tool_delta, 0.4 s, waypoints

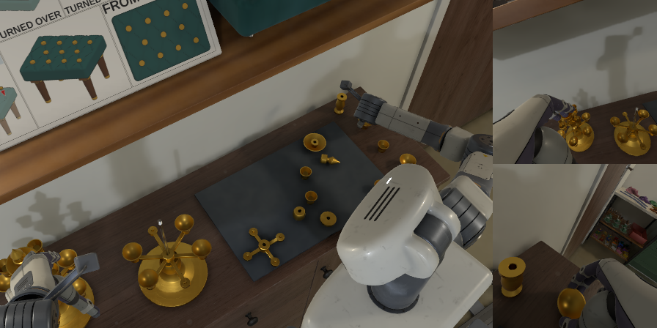R 379 1315 1064, -14 98 17, 74 -1 68, 37, tips 15 20 124, 24 72 125, 7 72 125, -10 40 63, -21 40 57. L -269 830 335, 25 94 23, 68 0 -73, 96, tips 15 12 123, 21 -106 124, 4 -106 125, -13 -107 122, -28 -104 102. Base. Camera 1351, 1 83 56, 100 -1 0

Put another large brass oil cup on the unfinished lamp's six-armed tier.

R513467464502500489485t501510498i499493499m500493498r500500496l500500498 L499500500 B500500500
